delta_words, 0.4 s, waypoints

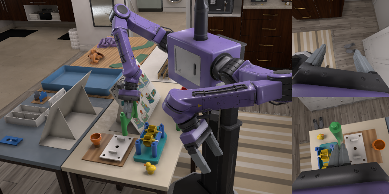R -142 744 1130, -17 83 -53, -96 0 29, 5. L 159 630 678, 46 82 -33, -58 -1 -81, 80. Base. Camera 963, -4 50 87, 100 7 0

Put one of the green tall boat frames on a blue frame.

R right 49 down 22 near 1 ccw 1 close 5 L right 0 B500500500
